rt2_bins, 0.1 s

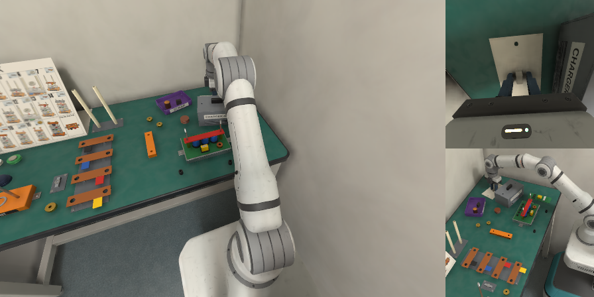R 752 -103 16, 1 0 -100, -97 26 -1, 28. Camera -3 124 555, 60 -22 -77, -34 -94 0

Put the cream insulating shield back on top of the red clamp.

0 128 128 128 128 128 128 255
